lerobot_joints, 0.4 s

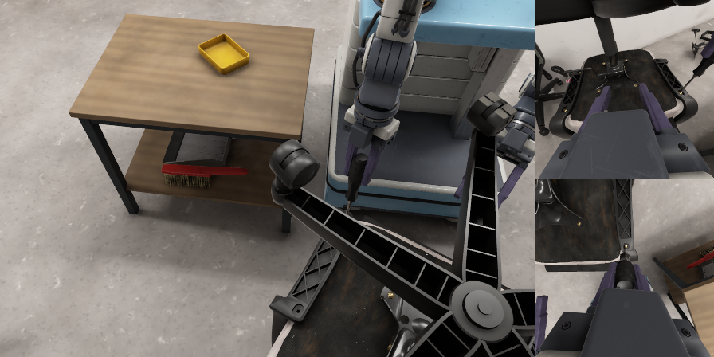R joints 10 32 125 1 15 21, 654 -252 658, 13 -2 -99, -53 -85 -5, 27. L joints -29 58 141 0 -84 0, 679 -38 650, 79 -45 -42, -49 -87 0, 50. Torso joints 494. Camera 1136 -346 1288, -58 -9 -81, -14 99 -1
{"right_j1.pos": 10.3, "right_j2.pos": 31.9, "right_j3.pos": 125.4, "right_j4.pos": 0.6, "right_j5.pos": 15.3, "right_j6.pos": 21.0, "right_grip.pos": 34, "left_j1.pos": -29.2, "left_j2.pos": 57.9, "left_j3.pos": 141.1, "left_j4.pos": -0.2, "left_j5.pos": -84.5, "left_j6.pos": -0.1, "left_grip.pos": 63, "t1.pos": 494.0}

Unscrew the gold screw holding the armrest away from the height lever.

{"right_j1.pos": 11.4, "right_j2.pos": 32.2, "right_j3.pos": 126.2, "right_j4.pos": 1.9, "right_j5.pos": 14.2, "right_j6.pos": 21.9, "right_grip.pos": 0, "left_j1.pos": -29.2, "left_j2.pos": 57.9, "left_j3.pos": 141.1, "left_j4.pos": -0.2, "left_j5.pos": -84.4, "left_j6.pos": -0.1, "left_grip.pos": 63, "t1.pos": 493.9}
